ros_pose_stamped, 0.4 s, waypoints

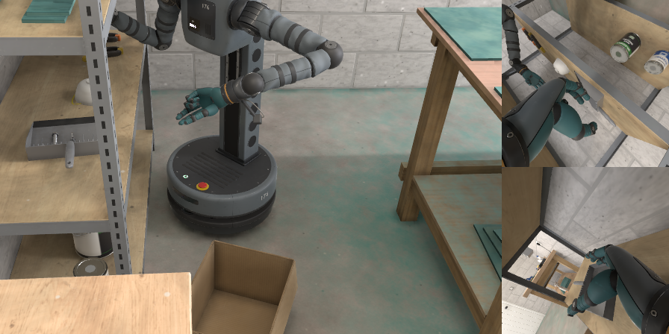R 407 -218 818, 49 87 0, 87 -49 -6, 96, tips 15 -12 123, 21 106 124, 4 106 125, -13 107 122, -28 104 102. L 423 228 715, 92 -28 -29, 39 82 42, 46, tips 15 -16 124, 24 -77 125, 6 -77 125, -10 -40 66, -21 -39 60. Camera 1414 1245 1601, -63 -49 -59, -64 77 4
right_pose: {position: {x: 0.4071, y: -0.2176, z: 0.8180}, orientation: {x: -0.620, y: -0.342, z: -0.598, w: 0.375}}
right_gripper: {position: 0.0960}
right_thumb: {thumb_x: 0.0149, thumb_y: -0.0120, thumb_z: 0.1231}
right_index: {index_x: 0.0211, index_y: 0.1056, index_z: 0.1242}
right_middle: {middle_x: 0.0039, middle_y: 0.1063, middle_z: 0.1253}
right_ring: {ring_x: -0.0126, ring_y: 0.1067, ring_z: 0.1216}
right_little: {little_x: -0.0281, little_y: 0.1044, little_z: 0.1022}
left_pose: {position: {x: 0.4231, y: 0.2284, z: 0.7147}, orientation: {x: 0.295, y: 0.747, z: 0.046, w: 0.594}}
left_gripper: {position: 0.0460}
left_thumb: {thumb_x: 0.0151, thumb_y: -0.0163, thumb_z: 0.1239}
left_index: {index_x: 0.0236, index_y: -0.0775, index_z: 0.1252}
left_middle: {middle_x: 0.0061, middle_y: -0.0773, middle_z: 0.1248}
left_ring: {ring_x: -0.0101, ring_y: -0.0401, ring_z: 0.0663}
left_little: {little_x: -0.0213, little_y: -0.0390, little_z: 0.0597}

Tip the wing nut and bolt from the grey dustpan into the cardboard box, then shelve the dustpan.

right_pose: {position: {x: 0.4071, y: -0.2176, z: 0.8180}, orientation: {x: -0.620, y: -0.342, z: -0.599, w: 0.375}}
left_pose: {position: {x: 0.4337, y: 0.2175, z: 0.7043}, orientation: {x: 0.073, y: 0.813, z: -0.021, w: 0.578}}
left_gripper: {position: 0.0465}
left_thumb: {thumb_x: 0.0153, thumb_y: -0.0160, thumb_z: 0.1239}
left_index: {index_x: 0.0236, index_y: -0.0778, index_z: 0.1250}
left_middle: {middle_x: 0.0060, middle_y: -0.0774, middle_z: 0.1248}
left_little: {little_x: -0.0211, little_y: -0.0390, little_z: 0.0598}
